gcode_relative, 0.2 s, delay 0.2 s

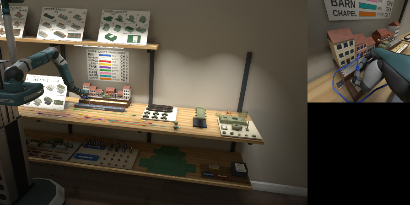R 233 657 67, -33 59 -74, 85 52 4, 2, tips 18 35 107, 18 58 108, 7 46 62. Base. Camera 1186 -1371 822, -13 93 -35, 99 15 4

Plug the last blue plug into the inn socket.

G91 G1 X0.0 Y0.0 Z-1.1 A-0.2 B-0.3 C0.3 S0.0
M100 (index) -0.4 1.0 0.0
